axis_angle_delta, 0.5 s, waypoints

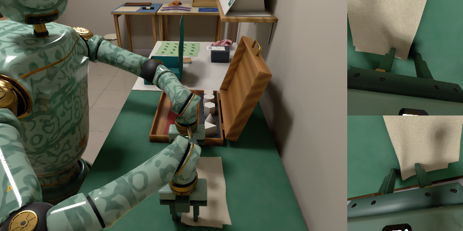R 559 -280 794, 6 -1 -100, 100 1 6, 44. L 556 -61 794, 5 0 -100, -100 -1 -5, 45. Base. Camera 571 -647 1360, -9 82 -56, 100 10 -1

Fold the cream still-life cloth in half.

right position: 0.6 0.1 -0.4; rotation: -0.15 -0.99 0.03 1.7; gripper: 1.6
left position: 0.6 0.0 -0.4; rotation: 0.12 -0.99 -0.05 1.7; gripper: 1.7
base: 0.0 0.0 0.0
